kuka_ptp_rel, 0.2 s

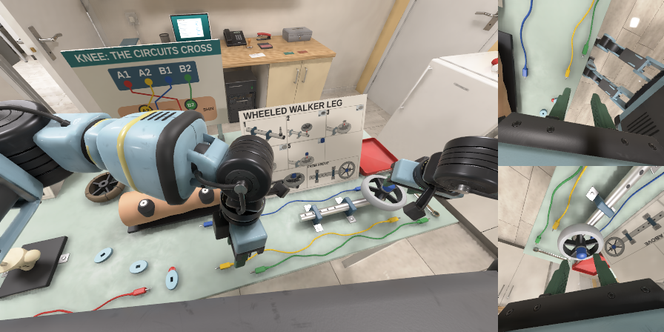R joints 119 85 -103 135 -125 83 -95, 417 -425 160, 38 -28 -88, 53 85 -4, 45. L joints 116 11 -93 116 -76 91 30, 293 10 169, -23 14 -96, -95 -26 19, 39. Torso joints 415. Base. Head -5 50. Camera 186 -7 557, 64 -5 -77, -8 -100 0

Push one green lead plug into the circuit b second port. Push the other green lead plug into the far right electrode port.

R: PTP_REL {A1 -3.95, A2 5.96, A3 -1.54, A4 -1.81, A5 -6.94, A6 -6.28, A7 -0.30}
R: GRIP(42.5)
L: PTP_REL {A1 -0.62, A2 -7.81, A3 -4.14, A4 -5.96, A5 -1.94, A6 2.49, A7 0.84}
L: GRIP(35.3)
